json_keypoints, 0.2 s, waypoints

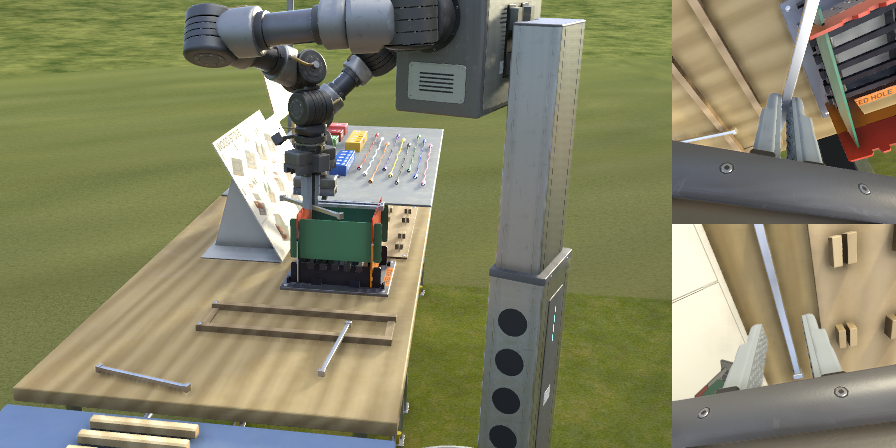R 525 -175 52, -1 0 -100, -93 -36 0, 34. L 332 167 214, 0 0 -100, -28 -96 0, 7. Base. Camera -553 1608 708, 47 -83 -31, -87 -50 1
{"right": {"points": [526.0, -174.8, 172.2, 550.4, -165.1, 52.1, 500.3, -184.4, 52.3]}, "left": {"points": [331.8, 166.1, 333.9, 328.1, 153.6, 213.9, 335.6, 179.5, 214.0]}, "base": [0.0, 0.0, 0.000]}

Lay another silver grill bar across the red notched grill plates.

{"right": {"points": [525.7, -174.4, 172.2, 550.2, -164.7, 52.1, 500.1, -184.0, 52.3]}, "left": {"points": [335.6, 131.8, 334.0, 334.9, 121.9, 214.0, 336.9, 141.8, 214.0]}, "base": [0.1, 0.0, 0.000]}
